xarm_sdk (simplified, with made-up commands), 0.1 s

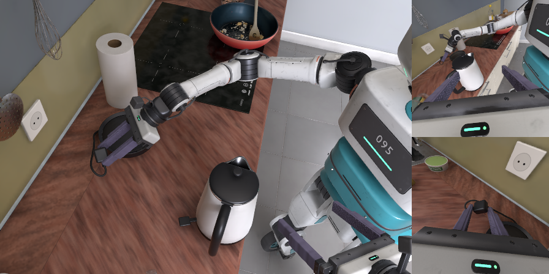R 731 -326 83, 78 3 -63, 4 -100 0, 45. L 366 81 255, 5 -89 -45, -100 -2 -7, 128. Camera 731 275 879, -29 -56 -78, -93 35 9
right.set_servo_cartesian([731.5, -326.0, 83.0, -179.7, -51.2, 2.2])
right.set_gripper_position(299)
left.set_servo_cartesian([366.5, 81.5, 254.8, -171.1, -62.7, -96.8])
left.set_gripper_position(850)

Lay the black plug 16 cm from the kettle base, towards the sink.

right.set_servo_cartesian([745.1, -320.2, 80.1, -180.0, -51.3, -6.9])
right.set_gripper_position(234)
left.set_servo_cartesian([366.4, 81.7, 254.8, -171.1, -62.8, -96.8])
